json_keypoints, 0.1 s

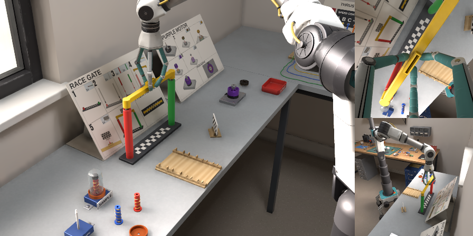R 274 -792 244, 1 0 -100, -65 76 -1, 22, tips 0 -17 201, 15 10 200, -16 9 200. Base. Camera 631 589 957, -27 -82 -51, -95 31 1
{"arm": {"points": [273.0, -791.7, 364.4, 287.9, -808.2, 244.6, 260.3, -775.9, 244.2], "thumb": [0.0, -16.9, 201.2], "index": [14.6, 9.7, 199.9], "middle": [-16.2, 9.0, 200.1]}, "base": [0.0, 0.0, 0.000]}

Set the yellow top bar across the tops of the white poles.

{"arm": {"points": [272.8, -791.6, 363.1, 287.1, -807.4, 243.2, 260.6, -776.4, 242.9], "thumb": [0.0, -15.9, 201.2], "index": [14.6, 9.6, 200.8], "middle": [-16.2, 9.9, 200.1]}, "base": [0.0, -0.1, 0.000]}
